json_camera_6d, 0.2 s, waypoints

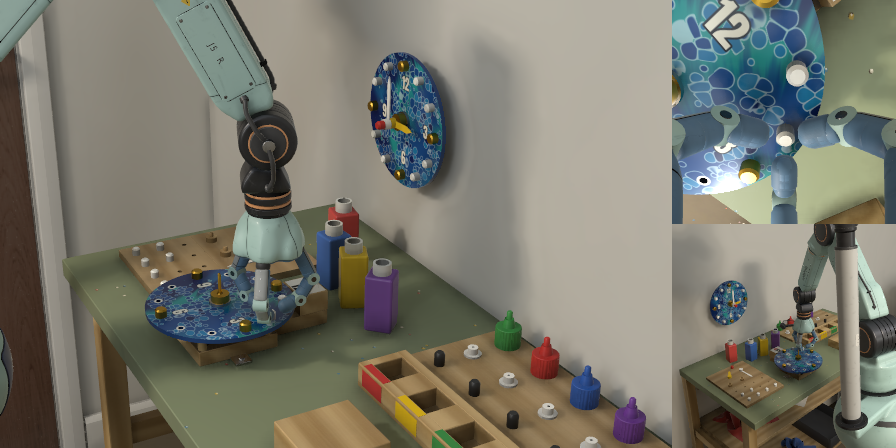R -87 118 1486, 0 91 41, 78 26 -57, 22, tips 0 -19 132, 16 10 133, -16 10 132. Base. Camera 779, 1 -91 -41
{"arm": {"position": [-0.087, 0.118, 1.486], "rotation": [0.621, -0.316, 0.717, 0.784, 0.256, -0.566], "gripper": 0.022, "thumb": [0.000, -0.019, 0.132], "index": [0.016, 0.010, 0.133], "middle": [-0.016, 0.010, 0.132]}, "base": [0.000, 0.000, 0.000]}

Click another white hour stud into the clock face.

{"arm": {"position": [-0.087, 0.109, 1.483], "rotation": [0.621, -0.316, 0.717, 0.784, 0.256, -0.566], "gripper": 0.022, "thumb": [0.000, -0.020, 0.132], "index": [0.016, 0.010, 0.133], "middle": [-0.017, 0.010, 0.132]}, "base": [0.000, 0.000, 0.000]}
